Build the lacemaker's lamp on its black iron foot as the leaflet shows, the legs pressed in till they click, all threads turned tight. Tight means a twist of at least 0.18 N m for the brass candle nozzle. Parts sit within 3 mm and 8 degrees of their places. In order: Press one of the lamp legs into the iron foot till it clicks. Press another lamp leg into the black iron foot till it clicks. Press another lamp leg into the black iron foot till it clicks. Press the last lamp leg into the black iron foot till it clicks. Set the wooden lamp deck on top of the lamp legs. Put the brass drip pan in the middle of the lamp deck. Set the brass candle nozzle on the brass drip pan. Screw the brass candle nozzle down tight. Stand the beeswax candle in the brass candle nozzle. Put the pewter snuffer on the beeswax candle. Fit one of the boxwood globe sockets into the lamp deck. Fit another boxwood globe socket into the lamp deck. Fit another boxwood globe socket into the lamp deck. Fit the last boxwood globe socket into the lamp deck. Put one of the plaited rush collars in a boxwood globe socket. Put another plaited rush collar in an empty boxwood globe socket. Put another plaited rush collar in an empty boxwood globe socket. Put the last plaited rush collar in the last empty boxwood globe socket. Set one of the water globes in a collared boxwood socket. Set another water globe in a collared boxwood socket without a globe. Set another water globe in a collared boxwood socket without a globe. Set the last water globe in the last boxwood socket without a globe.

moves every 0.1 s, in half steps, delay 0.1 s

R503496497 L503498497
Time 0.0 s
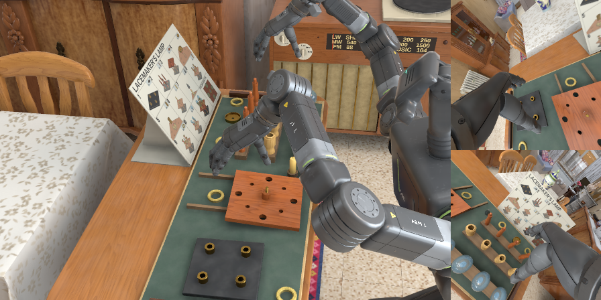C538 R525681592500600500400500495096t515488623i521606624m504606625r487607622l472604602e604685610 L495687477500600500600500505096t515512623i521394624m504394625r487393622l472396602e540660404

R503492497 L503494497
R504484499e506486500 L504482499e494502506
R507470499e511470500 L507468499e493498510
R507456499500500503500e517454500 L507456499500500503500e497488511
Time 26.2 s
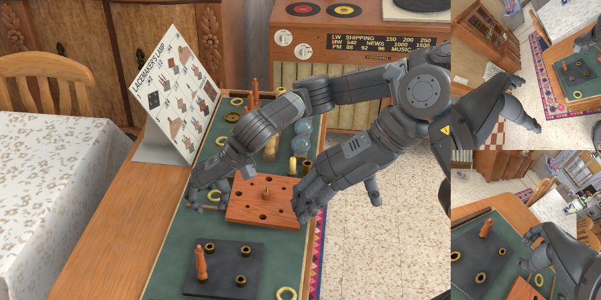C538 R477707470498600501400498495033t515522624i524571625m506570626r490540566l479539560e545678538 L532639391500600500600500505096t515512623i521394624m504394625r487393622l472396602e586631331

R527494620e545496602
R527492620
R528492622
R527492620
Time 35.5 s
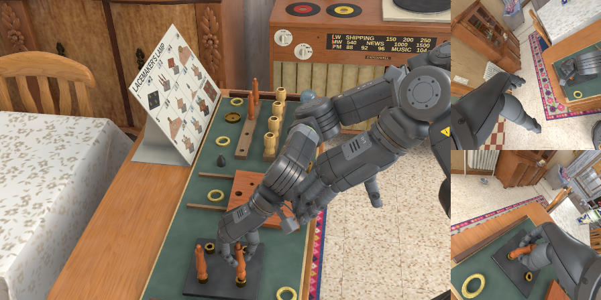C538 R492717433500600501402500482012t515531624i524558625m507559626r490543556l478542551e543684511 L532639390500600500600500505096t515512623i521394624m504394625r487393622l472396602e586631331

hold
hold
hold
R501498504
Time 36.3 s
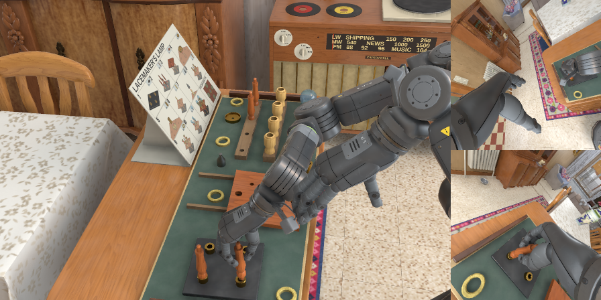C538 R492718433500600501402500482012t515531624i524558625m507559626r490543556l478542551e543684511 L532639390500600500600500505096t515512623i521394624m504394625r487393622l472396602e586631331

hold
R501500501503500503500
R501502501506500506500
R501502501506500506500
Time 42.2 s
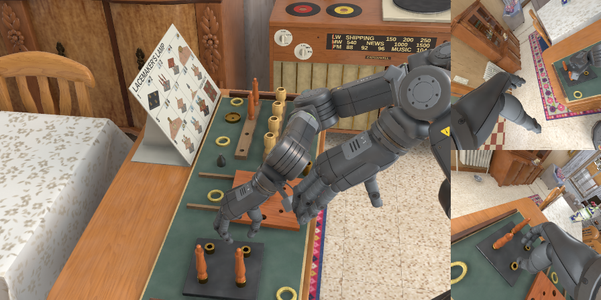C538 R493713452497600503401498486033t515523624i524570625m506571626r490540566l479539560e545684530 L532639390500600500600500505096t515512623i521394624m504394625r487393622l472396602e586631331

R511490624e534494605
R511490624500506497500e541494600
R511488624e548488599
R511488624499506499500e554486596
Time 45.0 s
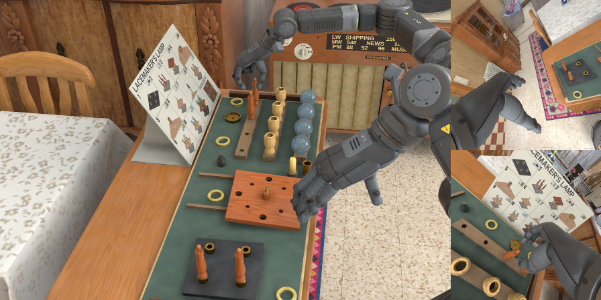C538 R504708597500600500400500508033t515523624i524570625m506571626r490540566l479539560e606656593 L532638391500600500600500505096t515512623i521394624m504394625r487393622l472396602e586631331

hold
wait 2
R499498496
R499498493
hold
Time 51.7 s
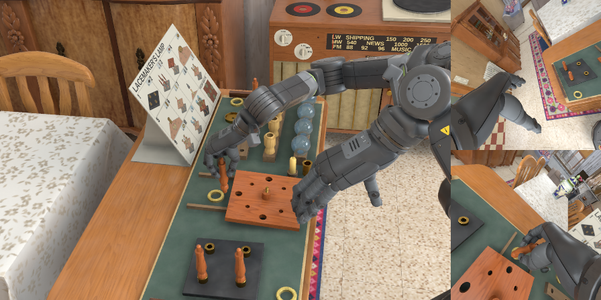C538 R482714495499600501400499508013t515532624i523560625m505560625r490543556l478542551e554682552 L532639391500600500600500505096t515512623i521394624m504394625r487393622l472396602e586631331

R476494380
R476496380e454492394
R476498385501500501500e459486394
R479502397t500514496e471486402
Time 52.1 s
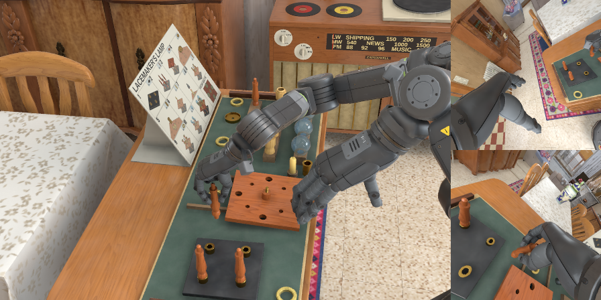C538 R476714471499600501400499508013t515532624i523560625m505560625r490543556l478542551e544681531 L532639390500600500600500505096t515512623i521394624m504394625r487393622l472396602e586631331

R487514428t500517495i499493498m500491496
R493520462t501519494i499492497m500490495
R499520490t501520493i499491497m500489495
R501508499t500513496i499494498m500492496
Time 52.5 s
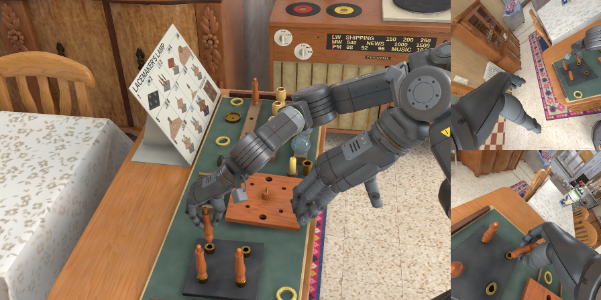C538 R473717458499600502400499508013t515532624i524560625m506560625r490543556l478542551e543681521 L532639390500600500600500505096t515512623i521394624m504394625r487393622l472396602e586631331

hold
hold
hold
hold
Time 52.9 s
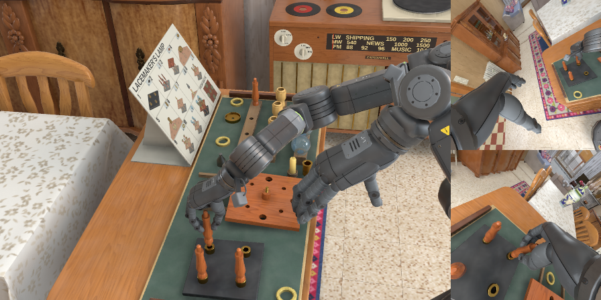C538 R473718458498600501400498508013t515532624i524560625m506560625r490543556l478542551e543681521 L532639390500600500600500505096t515512623i521394624m504394625r487393622l472396602e586631331

hold
R503496506
hold
R503498506
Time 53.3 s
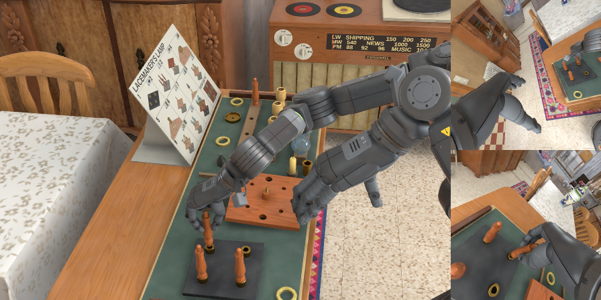C538 R474717458498600501400498508013t515532624i524560625m506560625r490543556l478542551e543681522 L532639390500600500600500505096t515512623i521394624m504394625r487393622l472396602e586631331

hold
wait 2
R501500501
R501504501497502500500
hold
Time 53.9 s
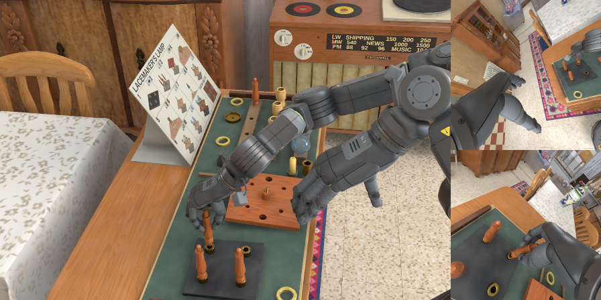C538 R474718458498600501400498508013t515532624i524560625m506560625r490543556l478542551e543682522 L532639390500600500600500505096t515512623i521394624m504394625r487393622l472396602e586631331

hold
R503500503
R503504503
R503508503
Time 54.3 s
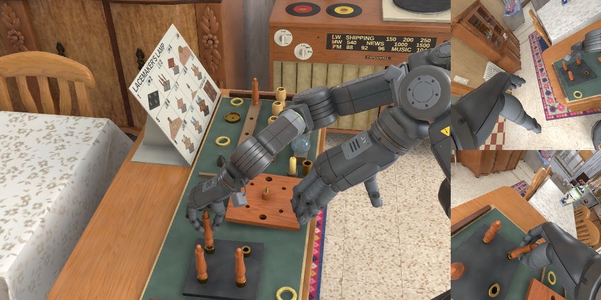C538 R474719458498600500400498509013t515532624i524560625m506560625r490543556l478542551e543682522 L532639390500600500600500505096t515512623i521394624m504394625r487393622l472396602e586631331

R501508501
R501504501
R501500501
Rt502513496m500491496
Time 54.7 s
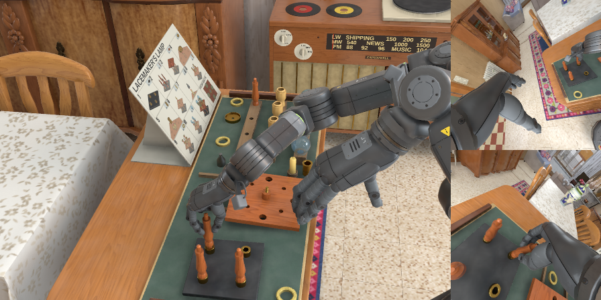C538 R474720458498600500400498509013t515532624i524560625m506560625r490543556l478542551e543683522 L532639390500600500600500505096t515512623i521394624m504394625r487393622l472396602e586631331

hold
hold
R503506503t501518494i498492497m500489495
R503514503t501519494i498491497
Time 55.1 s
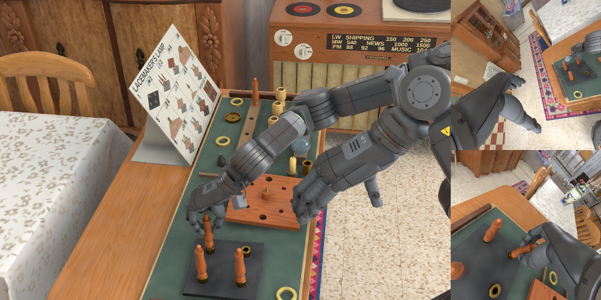C538 R474720458498600500400498509013t516532624i524560625m506560625r490543556l478542551e543683522 L532639390500600500600500505096t515512623i521394624m504394625r487393622l472396602e586631331

R503520503
R501518501
R503522500t502520493m499488495
R503526503t502523491i498489496m499487494
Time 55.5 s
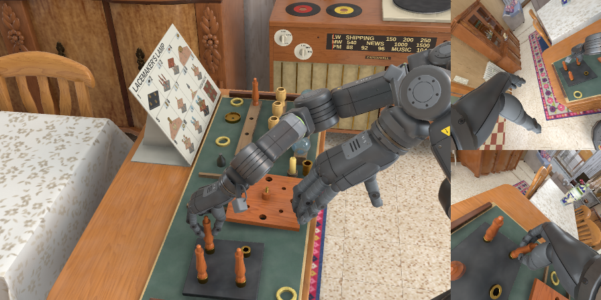C538 R473723458498600500400498509013t515532624i524559625m507560625r490543556l478542551e544684521 L532639390500600500600500505096t515512623i521394624m504394625r487393622l472396602e586631331

R503528503t503526489i498488495m499485493
Rt503528488m499486493
hold
Rm499486494
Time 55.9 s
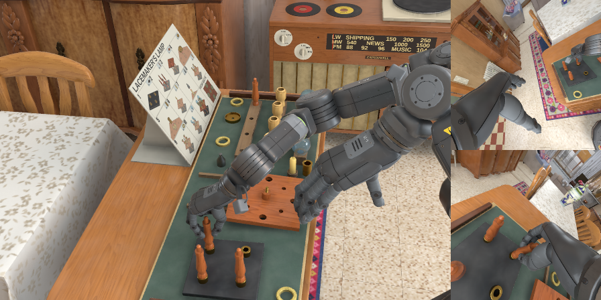C538 R473723458497600500400497509012t514532624i524559624m505560625r490543556l478542551e544685521 L533639390500600500600500505096t515512623i521394624m504394625r487393622l472396602e586631331

hold
R504518504
R504510504
R501502504
R500494503
R503490503
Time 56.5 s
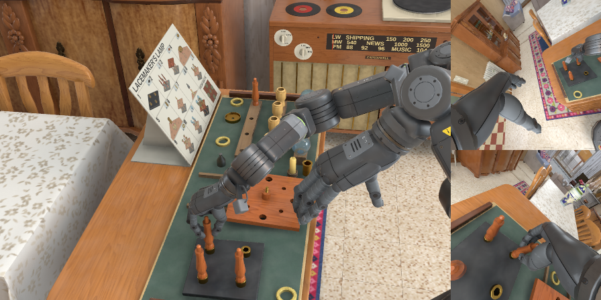C538 R474723458498600500400498509012t514533624i524559624m505560625r490543556l478542551e544684521 L532639390500600500600500505096t515512623i521394624m504394625r487393622l472396602e586631331

hold
hold
hold
Rt502521493i498491497m500489495
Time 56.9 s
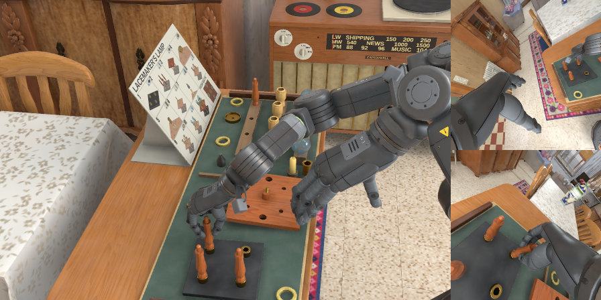C538 R474723458498600500400498509012t515533624i524559625m506560625r490543556l478542551e544684522 L532639390500600500600500505096t515512623i521394624m504394625r487393622l472396602e586631331

Rt501507498i499497499m500496498
Rt500499500i500501500m500501500
Rt500499500
Rt500498500i500501500m500502500
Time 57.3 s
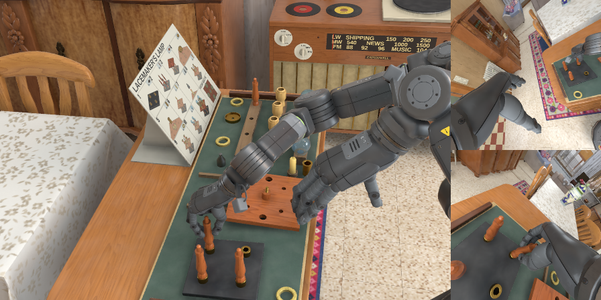C538 R474722458498600500400498509015t515531624i524561625m506562626r490543556l478542551e544684522 L532639390500600500600500505096t515512623i521394624m504394625r487393622l472396602e586631331

Rt500498500i500502500m500502500
Rt500495500i500506500m500507500r500499501l500499501
Rt500493500i500509500m500508500r500499502
Rr500498506l501498505
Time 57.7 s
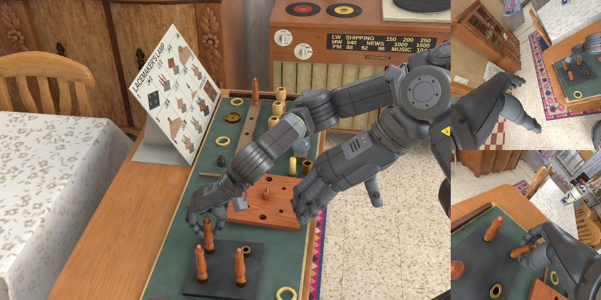C538 R474722458498600500400498509026t515526624i524566625m506568626r490542557l478541551e544684522 L532639390500600500600500505096t515512623i521394624m504394625r487393622l472396602e586631331

Rr500499504l501499503
Rr500499503l501499506
Rr500498503
Rm501500499r500498503l500499504
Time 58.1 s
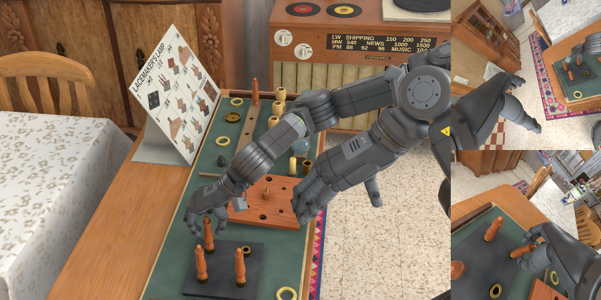C538 R474722458498600500400498509032t515523624i524571625m506571626r490540562l479540557e544684522 L532639390500600500600500505096t515512623i521394624m504394625r487393622l472396602e586631331

Rr500499503l500500502
R501496501l500500501
R501480501
R501458504r500501501
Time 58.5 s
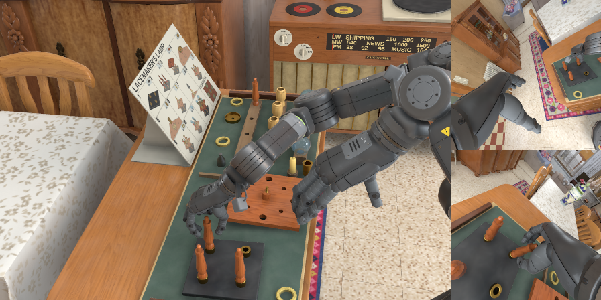C538 R474721458499600500400499509032t515523624i524571625m507571625r490539564l478539559e544684522 L532639390500600500600500505096t515512623i521394624m504394625r487393622l472396602e586631331

R503438508r500501501
R506432523r500501501e490466521
R513448558
R521470595500502500500r500500501
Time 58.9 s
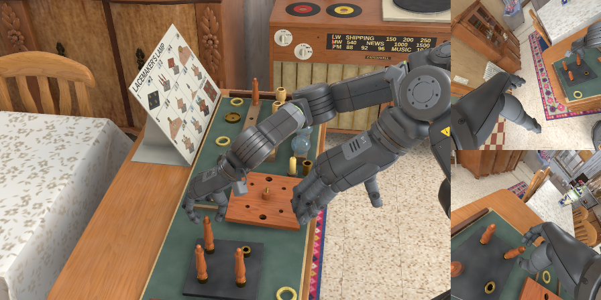C538 R474710462498600500400498509033t515523624i524571625m507571625r490540565l478539559e542679526 L532639390500600500600500505096t515512623i521394624m504394625r487393622l472396602e586631331

R527490617
R528494619499502499500
R527494617500504497500
R527492615e545492593
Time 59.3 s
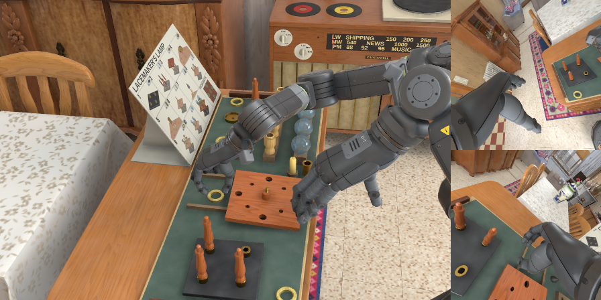C538 R479708485499600500401499511033t515523624i524571625m507571625r490540566l478539559e549680545 L532639391500600500600500505096t515512623i521394624m504394625r487393622l472396602e586631331

R527492617
R527492617500502500500
R528494616500504500500
R528492616
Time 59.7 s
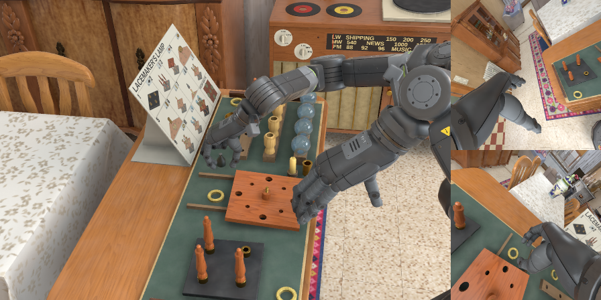C538 R484707508499600500401499513033t515523624i524571625m507571625r490540566l478539559e560678563 L532639390500600500600500505096t515512623i521394624m504394625r487393622l472396602e586631331

R528494616
R527492615499502499500
R527492617499504499500e571468565
R527492617
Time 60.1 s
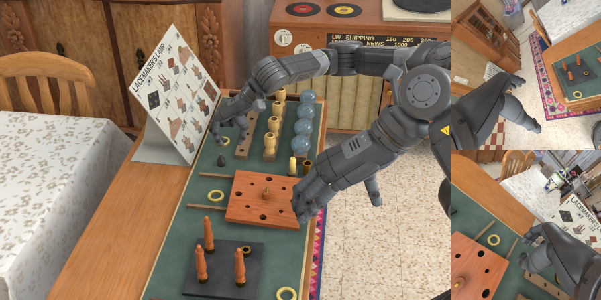C538 R489706530499600500401499514033t515523624i524571625m507571625r490540566l478539559e574674577 L532639391500600500600500505096t515512623i521394624m504394625r487393622l472396602e586631331

R528492616501504499500
R527492615
R527492615500504500500
R525494616
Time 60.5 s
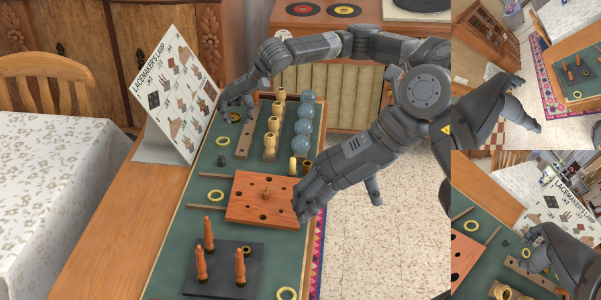C538 R494705553500600500401500516033t515523624i524571625m507571625r490540566l478539559e588668586 L532639391500600500600500505096t515512623i521394624m504394625r487393622l472396602e586631331

R527492615500504500500
R527492615
R527492615
R527492615500502500500
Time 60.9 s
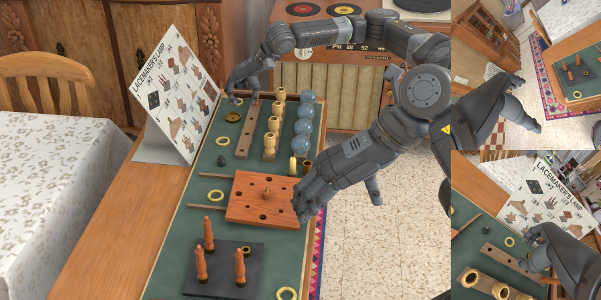C538 R499704576500600500402500518033t515523624i524571625m507571625r490540566l478539559e600660591 L532638391500600500600500505096t515512623i521394624m504394625r487393622l472396602e586631331

R525492613500504500500
R527492615
R527492615500504500500
R525494613
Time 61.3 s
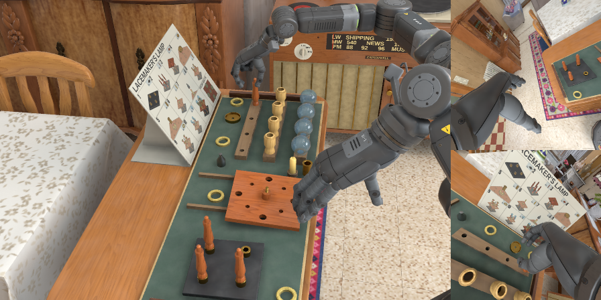C538 R504703598500600500402500520033t515523624i524571625m507571625r490540566l478539559e606655593 L532638391500600500600500505096t515512623i521394624m504394625r487393622l472396602e586631331

R522498605
R521506592501502499500
R514518559
R507528527
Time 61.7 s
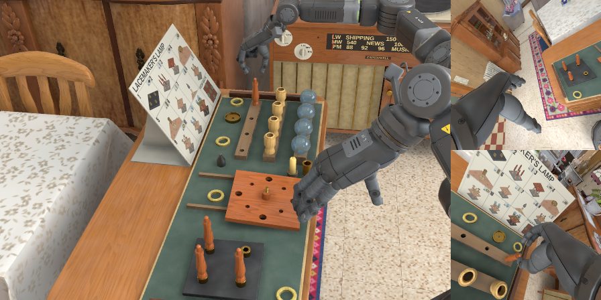C538 R508705617500600499402501521033t515523624i524571625m507571625r490540566l478539559e607655593 L532638391500600500600500505096t515512623i521394624m504394625r487393622l472396602e586631331

R503522503
R501510499
hold
hold
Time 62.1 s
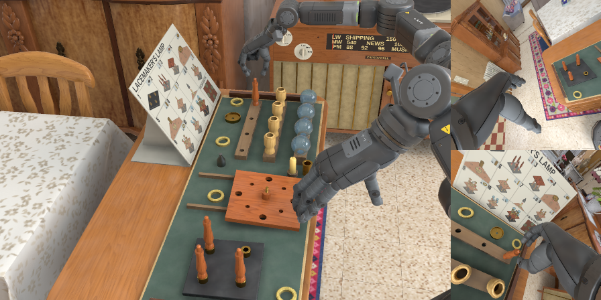C538 R508708618501600500402501521033t515523624i524571625m507571625r490540566l478539559e607655593 L532638391500600500600500505096t515512623i521394624m504394625r487393622l472396602e586631331

hold
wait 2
R497496494
hold
hold
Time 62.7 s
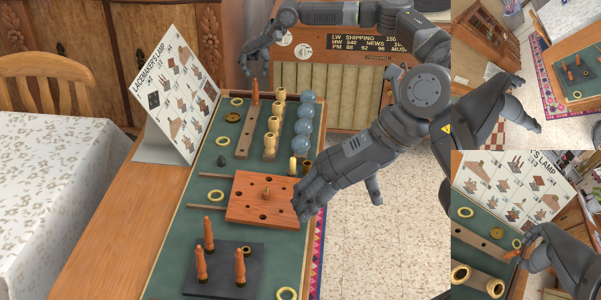C538 R508708617501600500402501521033t515523624i524571625m507571625r490540566l478539559e606656593 L532638391500600500600500505096t515512623i521394624m504394625r487393622l472396602e586631331

hold
R500514497
R500532497
R501548496501500501500
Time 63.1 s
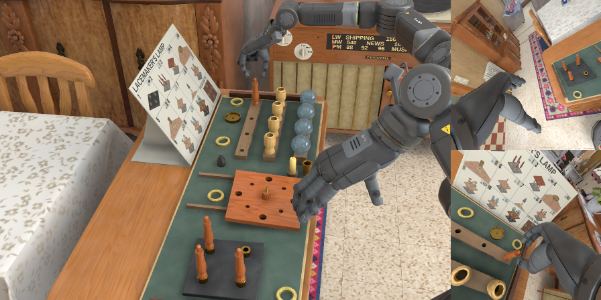C538 R508711617501600500402501521033t515523624i524571625m507571625r490540566l478539559e606656593 L532638391500600500600500505096t515512623i521394624m504394625r487393622l472396602e586631331

R501552496
R501552496
R500546497
R500538500
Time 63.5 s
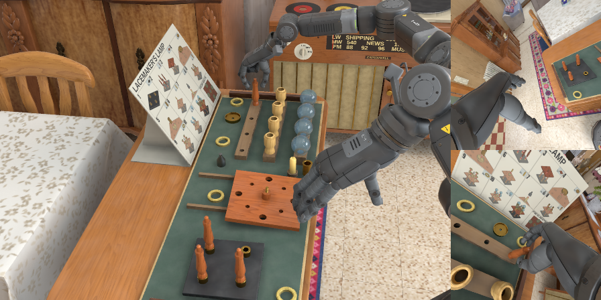C538 R508721617500600500402500521033t515523624i524571625m507571625r490540566l478539559e606658593 L532638391500600500600500505096t515512623i521394624m504394625r487393622l472396602e586631331

R500532500
R500518500
hold
R501498499
